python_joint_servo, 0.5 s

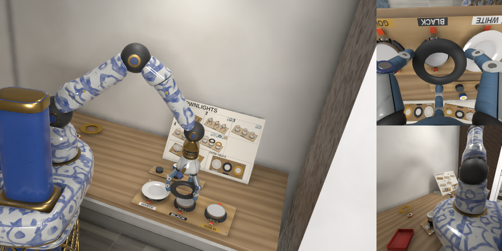R joints 81 44 -7 100 8 38 -134, 94 -478 78, 0 1 -100, 74 67 1, 108, tips 0 -62 147, 55 31 147, -53 30 147. Torso joints 591. Base. Camera -986 -443 899, 89 -1 -45, 5 -99 13
arm.servo_j([1.413, 0.763, -0.116, 1.738, 0.134, 0.657, -2.344])
arm.gripper.move(0.108)
arm.move_thumb(0.000, -0.062, 0.147)
arm.move_index(0.055, 0.031, 0.147)
arm.move_middle(-0.053, 0.030, 0.147)
torso.move(0.591)
base.move(0.000, 0.000, 0.000)

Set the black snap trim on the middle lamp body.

arm.servo_j([1.453, 0.841, -0.095, 1.699, 0.126, 0.606, -2.393])
arm.gripper.move(0.094)
arm.move_thumb(0.000, -0.054, 0.147)
arm.move_index(0.042, 0.025, 0.148)
arm.move_middle(-0.040, 0.023, 0.147)
